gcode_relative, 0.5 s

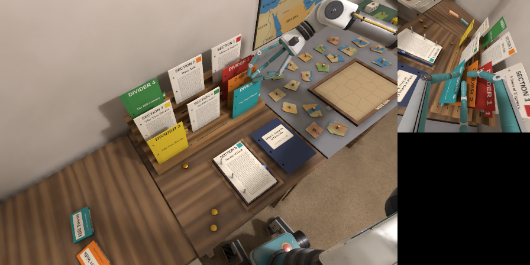R 631 -115 1007, 8 77 -63, 99 0 13, 20, tips 0 -16 199, 14 8 200, -14 8 200. Base. Camera 125 276 1607, 52 -15 -84, -41 -91 -9

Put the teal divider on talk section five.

G91 G1 X3.1 Y0.6 Z-17.2 A0.0 B0.0 C0.0 S19.9
